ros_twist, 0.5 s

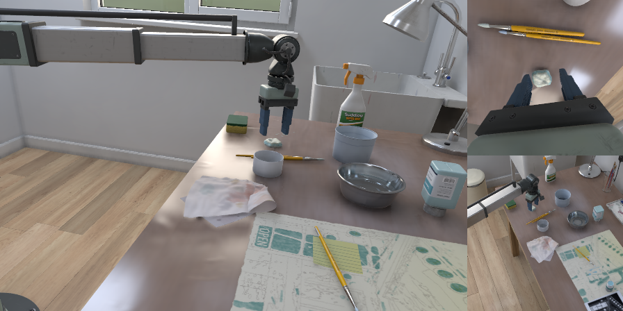R 333 -904 56, 0 0 -100, -51 86 0, 56. Camera -585 -961 365, 90 16 -40, 21 -98 7

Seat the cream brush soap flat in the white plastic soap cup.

twist: {linear: {x: 0.004, y: -0.026, z: -0.002}, angular: {x: 0.00, y: 0.00, z: 0.04}}
gripper: {position: 0.056}
